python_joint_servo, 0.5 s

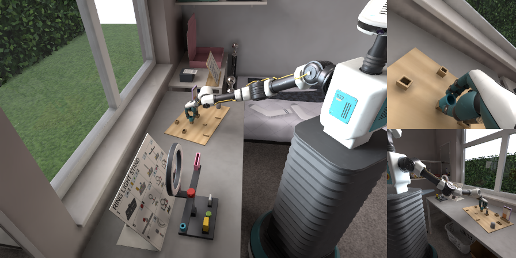R joints 13 52 48 34 -42 30, 366 -746 61, 1 0 -100, 61 -79 1, 21, tips 16 30 126, 22 67 129, 3 66 131, -10 40 66, -21 39 60. Torso joints 451. Base. Camera 866 454 1002, -31 -72 -63, -90 42 -4
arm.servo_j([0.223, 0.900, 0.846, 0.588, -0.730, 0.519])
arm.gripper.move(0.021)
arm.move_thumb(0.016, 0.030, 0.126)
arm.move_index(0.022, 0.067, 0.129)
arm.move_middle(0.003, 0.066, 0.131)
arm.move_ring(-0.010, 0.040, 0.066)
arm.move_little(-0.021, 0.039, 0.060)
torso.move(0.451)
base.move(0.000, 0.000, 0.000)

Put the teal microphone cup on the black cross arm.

arm.servo_j([0.163, 0.945, 0.937, 0.619, -0.770, 0.564])
arm.gripper.move(0.006)
arm.move_thumb(0.015, 0.060, 0.116)
arm.move_index(0.021, 0.053, 0.126)
arm.move_middle(0.004, 0.051, 0.126)
